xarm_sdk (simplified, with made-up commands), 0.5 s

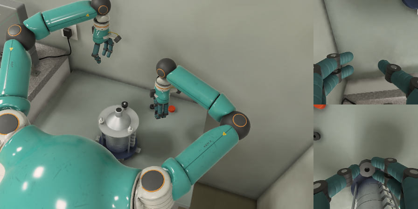R 464 -118 166, 1 0 -100, -78 -63 0, 16, tips 0 -17 145, 12 16 146, -12 17 147. L 561 186 264, 0 0 -100, -100 9 0, 37, tips 0 28 146, 12 -27 146, -12 -26 146. Base. Camera -238 -270 999, 65 15 -74, 35 -93 12
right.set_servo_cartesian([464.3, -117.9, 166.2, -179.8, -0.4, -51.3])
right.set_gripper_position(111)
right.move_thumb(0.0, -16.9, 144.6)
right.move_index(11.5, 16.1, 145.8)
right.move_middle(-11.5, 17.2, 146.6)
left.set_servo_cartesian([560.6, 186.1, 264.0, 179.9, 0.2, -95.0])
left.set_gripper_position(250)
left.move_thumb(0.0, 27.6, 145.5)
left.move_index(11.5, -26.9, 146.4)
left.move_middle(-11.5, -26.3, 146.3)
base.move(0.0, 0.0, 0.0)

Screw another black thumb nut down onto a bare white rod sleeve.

right.set_servo_cartesian([365.5, -73.7, 229.2, -180.1, 0.2, -21.2])
right.set_gripper_position(11)
right.move_thumb(0.0, -5.2, 139.8)
right.move_index(11.5, 8.4, 143.2)
right.move_middle(-11.5, 7.4, 143.5)
left.set_servo_cartesian([560.4, 186.1, 264.1, 179.9, 0.2, -95.1])
left.set_gripper_position(251)
left.move_thumb(0.0, 27.1, 145.6)
left.move_index(11.5, -26.9, 146.1)
left.move_middle(-11.5, -26.7, 146.2)
